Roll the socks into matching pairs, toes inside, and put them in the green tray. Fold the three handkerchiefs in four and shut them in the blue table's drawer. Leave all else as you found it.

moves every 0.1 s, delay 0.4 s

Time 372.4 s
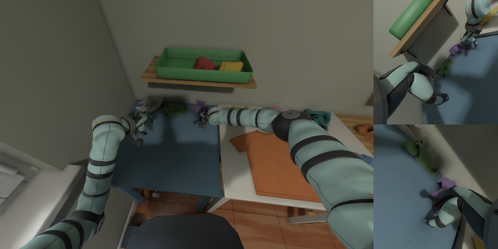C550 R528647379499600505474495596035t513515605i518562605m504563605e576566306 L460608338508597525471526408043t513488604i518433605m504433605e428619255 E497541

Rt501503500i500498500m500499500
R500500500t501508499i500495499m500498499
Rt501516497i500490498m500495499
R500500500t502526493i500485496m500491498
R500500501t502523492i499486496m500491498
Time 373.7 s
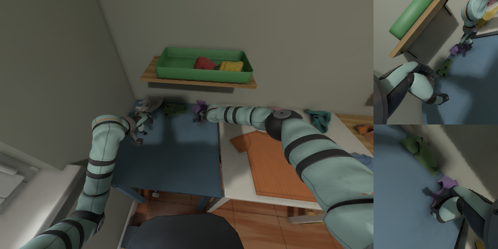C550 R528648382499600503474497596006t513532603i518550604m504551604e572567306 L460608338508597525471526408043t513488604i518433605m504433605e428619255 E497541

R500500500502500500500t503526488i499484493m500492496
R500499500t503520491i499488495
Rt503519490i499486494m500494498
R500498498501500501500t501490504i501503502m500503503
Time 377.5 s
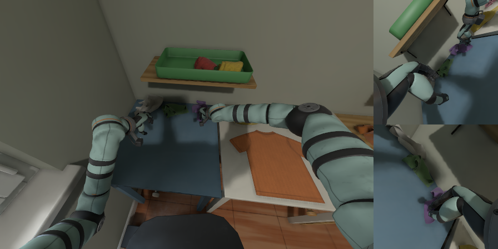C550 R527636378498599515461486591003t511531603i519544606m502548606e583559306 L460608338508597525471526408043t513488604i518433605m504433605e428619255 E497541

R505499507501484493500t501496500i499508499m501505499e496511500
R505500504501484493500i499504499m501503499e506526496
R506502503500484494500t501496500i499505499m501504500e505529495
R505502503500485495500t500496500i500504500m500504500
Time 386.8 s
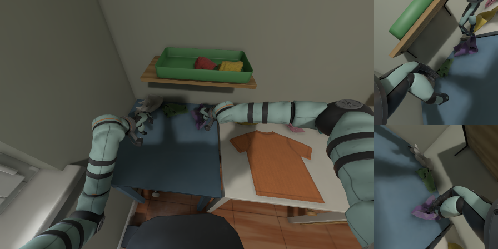C550 R526622362501599517450486586000t511548599i517537603m503545605e597554301 L460608338508597525471526408043t513488604i518433605m504433605e428619255 E497541

R496481486500504503500
R497478485500505503500
R496476484500505503500
R496475484501505503500t503503499i499496498m501494498e503487498
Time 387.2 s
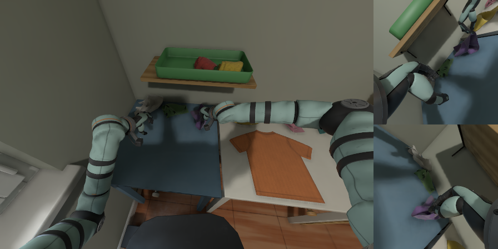C550 R525618359499599517454485587000t511548599i517537603m503545605e599552300 L460608338508597525471526408043t513488604i518433605m504433605e428619255 E497541

R496474484501506502500t503506497i499494497m501493497
R496474484501506502500t503505497i499495497
R496475485501505502500t504506497i500494497
R496476486501504502500t504509496i500492496m501492496
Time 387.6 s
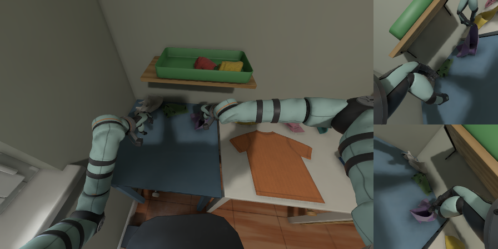C550 R524610353496598517461483590000t511548599i517537603m503545605e601549298 L460608338508597525471526408043t513488604i518433605m504433605e428619255 E497541

R497476488501503501500t504508496i499493496
R497477490501503500500t502501500i499499500m500496498
R497476491501504500500
R497474491502504501500
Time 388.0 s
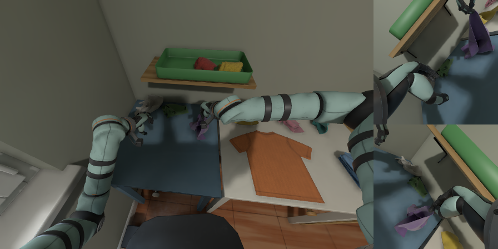C550 R522598347494598520470479593000t512548599i518536602m503544605e602543298 L460608338508597525471526408043t513488604i518433605m504433605e428619255 E497541

R496473491502503501500i499498499
R496472491502503500500e495481500
R496471491503503500500
R496470491503503500500
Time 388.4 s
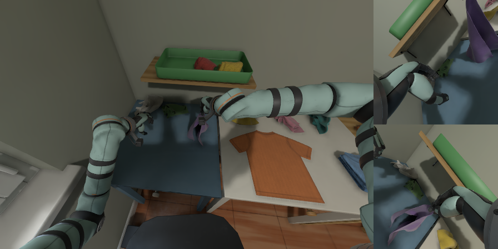C550 R521589343494597522474477594000t512548599i518537603m503544605e602539297 L460608338508597525471526408043t513488604i518433605m504433605e428619255 E497541

R497470492502503500500
R497471492502503500500
R496471492502503501500
R496472492502503500500
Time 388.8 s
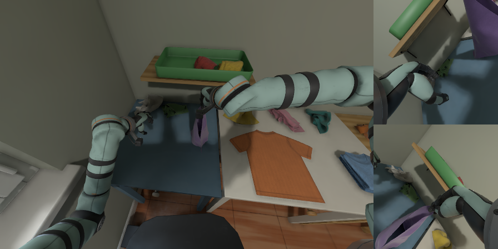C550 R519575339494596527480473594000t511548599i518537603m503544605e600529296 L460607338508597525471526408043t513488604i518433605m504433605e428619255 E497541

R496474493503503500500
R496476494
R497478495502502500500
R498481495502502500500
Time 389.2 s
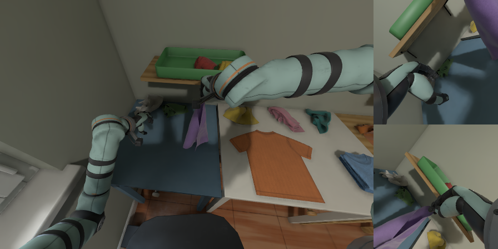C550 R518563336495595530484470594000t511548599i518537603m503544605e598521295 L460607338508597525471526408043t513488604i518433605m504433605e428619255 E497541

R498484495
R499487496501501500500
R499491498
R499494498
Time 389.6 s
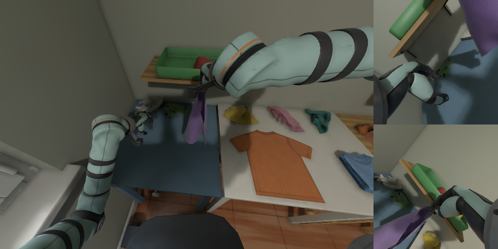C550 R516554334496594533487467593000t511548599i518537603m503544605e596515294 L460607338508597525471526408043t513488604i518433605m504433605e428619255 E497541

hold
hold
hold
hold
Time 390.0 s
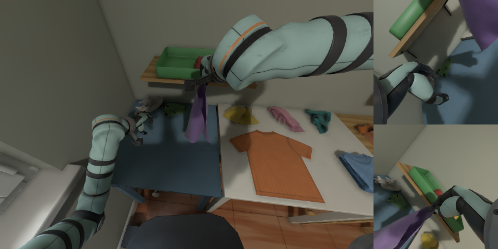C550 R516550334496594534488466593000t511548599i518537603m503544605e595513293 L460607338508597525471526408043t513488604i518433605m504433605e428619255 E497541

R500499499
hold
hold
hold
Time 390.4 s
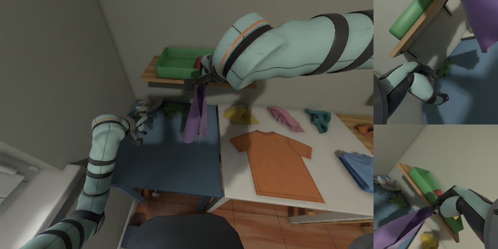C550 R516550334496594534488466593000t511548599i518537603m503544605e595513293 L460607338508597525471526408043t513488604i518433605m504433605e428619255 E497541

hold
hold
hold
hold
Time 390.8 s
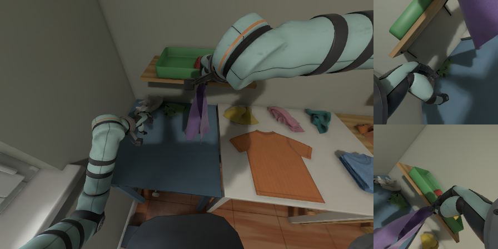C550 R516550334496594534488466593000t511548599i518537603m503544605e595513293 L460607338508597525471526408043t513488604i518433605m504433605e428619255 E497541

hold
hold
hold
hold
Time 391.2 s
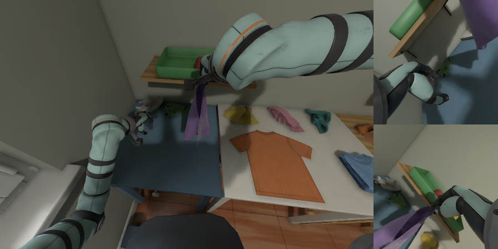C550 R516550334496594534488466593000t511548599i518537603m503544605e595513293 L460607338508597525471526408043t513488604i518433605m504433605e428619255 E497541

hold
hold
hold
hold
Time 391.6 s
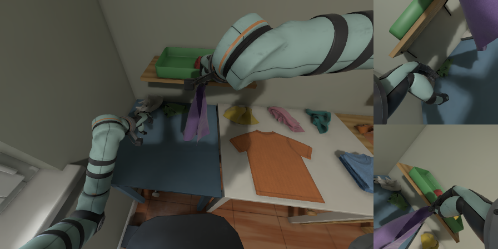C550 R516550334496594534488466593000t511548599i518537603m503544605e595513293 L460607338508597525471526408043t513488604i518433605m504433605e428619255 E497541

hold
hold
hold
hold
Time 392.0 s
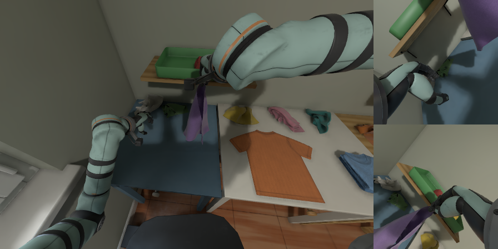C550 R516550334496594534488466593000t511548599i518537603m503544605e595513293 L460607338508597525471526408043t513488604i518433605m504433605e428619255 E497541

hold
hold
hold
hold
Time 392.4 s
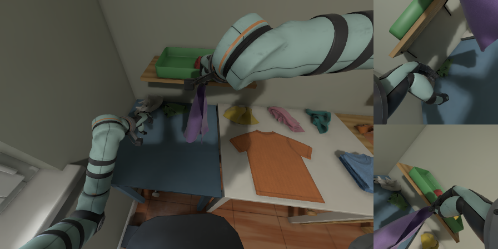C550 R516550334496594534488466593000t511548599i518537603m503544605e595513293 L460607338508597525471526408043t513488604i518433605m504433605e428619255 E497541

hold
hold
hold
hold
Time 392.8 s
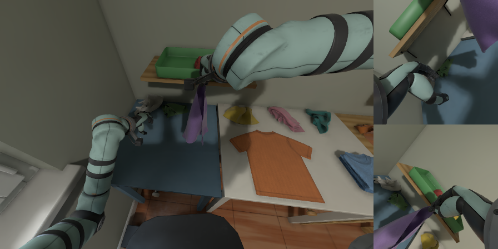C550 R516550334496594534488466593000t511548599i518537603m503544605e595513293 L460607338508597525471526408043t513488604i518433605m504433605e428619255 E497541

hold
hold
hold
hold
